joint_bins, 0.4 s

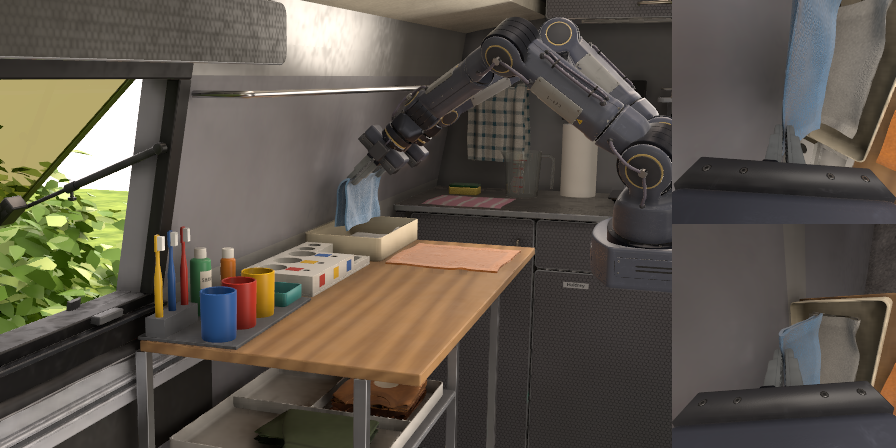R joints -8 46 1 80 -68 22 -33, 712 -151 1009, 71 0 -70, -70 -1 -71, 4. L joints -13 55 14 73 -81 38 -19, 710 30 1010, 71 0 -70, -70 0 -71, 4. Torso joints 540. Base. Camera 20 1994 1239, 35 -92 -16, -94 -35 0

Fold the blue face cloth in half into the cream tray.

134 151 133 94 132 128 115 0 131 150 128 93 130 122 113 7 128 128 128 128
